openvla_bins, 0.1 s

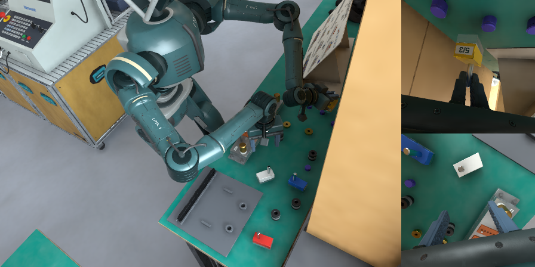R 222 41 1042, 18 62 76, -98 20 7, 70. L 504 -144 1141, 87 -9 49, -42 -66 63, 9. Base. Camera 961, -17 -62 -76

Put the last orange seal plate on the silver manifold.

126 142 119 127 122 120 163 113 135 129 130 134 136 1 128 128 128
